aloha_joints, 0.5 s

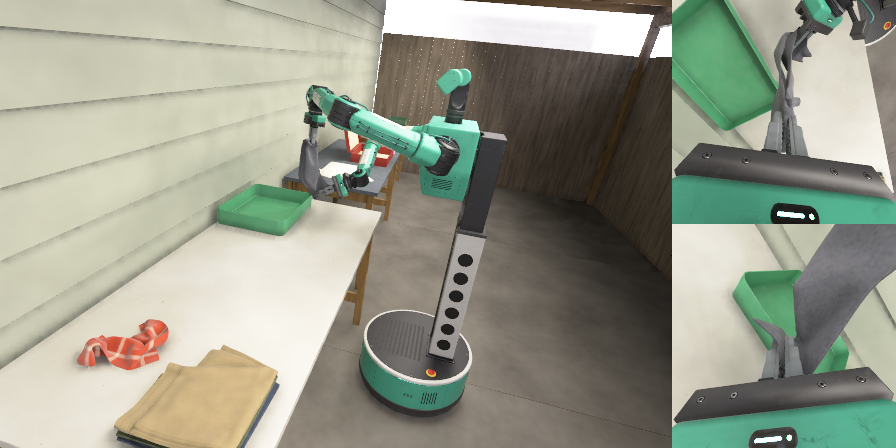R joints 79 27 -116 113 -4 -65 -132, 608 -17 191, 84 31 -44, 53 -38 76, 4. L joints 109 16 -97 75 104 -94 112, 661 41 455, 4 5 -100, -80 61 0, 6. Torso joints 758. Base. Camera 76 1769 845, 22 -89 -40, -95 -28 10
[1.895, 0.274, -1.688, 1.317, 1.817, -1.641, 1.950, 0.06, 1.379, 0.480, -2.022, 1.972, -0.071, -1.130, -2.306, 0.03, 0.758, 0.000, 0.000, 0.000]

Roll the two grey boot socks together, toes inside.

[1.843, 0.309, -1.657, 1.314, 1.798, -1.598, 1.726, 0.05, 1.269, 0.523, -1.889, 1.972, -0.081, -1.114, -2.066, 0.03, 0.758, 0.000, 0.000, 0.000]
